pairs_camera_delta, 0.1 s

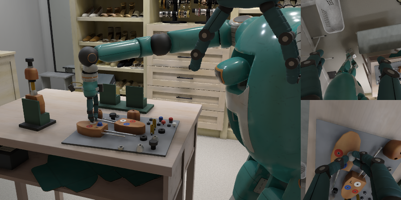R -225 65 1089, -1 95 31, -6 -31 95, 8, tips 0 -14 145, 12 11 146, -12 12 147. L 139 -51 431, 0 95 30, -85 -16 50, 126, tips 0 75 145, 12 -74 147, -12 -74 147. Base. Camera 466, 0 -95 -31

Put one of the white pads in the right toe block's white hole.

R: position x=+0 y=+5 z=+2 grip=-8 thumb thumb_x=+0 thumb_y=+9 thumb_z=-4 index index_x=+0 index_y=-6 index_z=-2 middle middle_x=+0 middle_y=-8 middle_z=-3
